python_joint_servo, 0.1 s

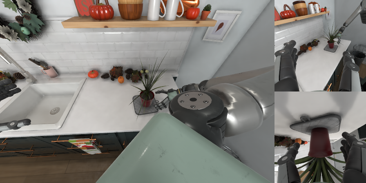R joints 62 130 -115 123 -1 33 -40, 275 -466 990, 68 47 -57, -58 82 -1, 118, tips 0 -69 145, 23 67 147, 0 67 147, -23 67 147. L joints 50 47 -20 112 -64 35 143, 488 70 1296, -4 -99 -16, -96 8 -26, 126, tips 0 76 145, 23 -74 147, 0 -74 147, -23 -74 147. Torso joints 799. Camera 106 -60 1525, 46 -50 -74, -74 -67 0
right.servo_j([1.084, 2.262, -2.006, 2.147, -0.014, 0.571, -0.701])
right.gripper.move(0.118)
right.move_thumb(0.000, -0.069, 0.145)
right.move_index(0.023, 0.067, 0.147)
right.move_middle(0.000, 0.067, 0.147)
right.move_ring(-0.023, 0.067, 0.147)
left.servo_j([0.867, 0.818, -0.353, 1.948, -1.125, 0.619, 2.493])
left.gripper.move(0.126)
left.move_thumb(0.000, 0.076, 0.145)
left.move_index(0.023, -0.074, 0.147)
left.move_middle(0.000, -0.074, 0.147)
left.move_ring(-0.023, -0.074, 0.147)
torso.move(0.799)

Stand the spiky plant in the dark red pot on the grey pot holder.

right.servo_j([1.049, 2.324, -1.988, 2.121, -0.018, 0.664, -0.714])
right.gripper.move(0.119)
left.servo_j([0.868, 0.818, -0.355, 1.946, -1.125, 0.618, 2.492])
